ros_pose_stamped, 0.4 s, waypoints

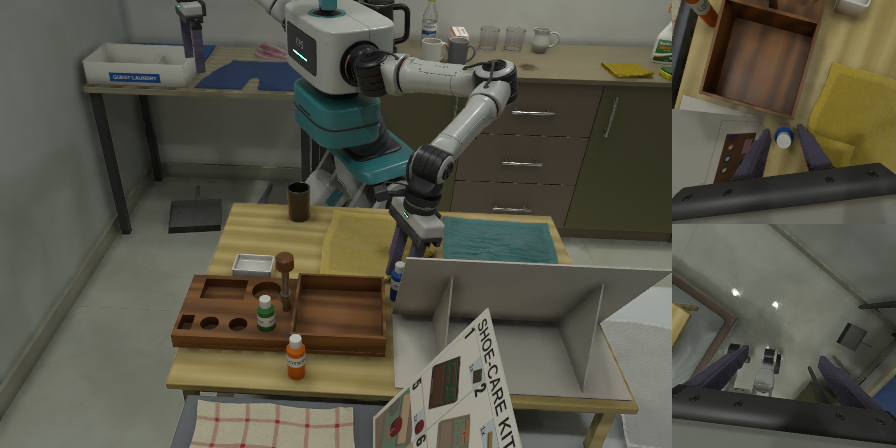R 390 -204 257, 0 0 -100, 0 -100 0, 128. L 205 666 55, 17 -1 -99, -6 -100 0, 49. Base. Camera 718 1435 809, -36 -75 -56, -91 42 2
right_pose: {position: {x: 0.3902, y: -0.2038, z: 0.2573}, orientation: {x: -1.000, y: 0.000, z: 0.000, w: 0.001}}
right_gripper: {position: 0.1280}
left_pose: {position: {x: 0.2054, y: 0.6663, z: 0.0552}, orientation: {x: 0.996, y: -0.031, z: 0.086, w: 0.004}}
left_gripper: {position: 0.0486}
base: {forward: 0.0000, left: 0.0000, turn_left: 0.000}

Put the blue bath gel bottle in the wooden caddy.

right_pose: {position: {x: 0.3901, y: -0.2039, z: 0.2572}, orientation: {x: -1.000, y: 0.000, z: 0.000, w: 0.001}}
left_pose: {position: {x: 0.2057, y: 0.6662, z: 0.0482}, orientation: {x: 0.996, y: -0.030, z: 0.087, w: 0.003}}
left_gripper: {position: 0.0276}
base: {forward: -0.0001, left: 0.0000, turn_left: 0.000}
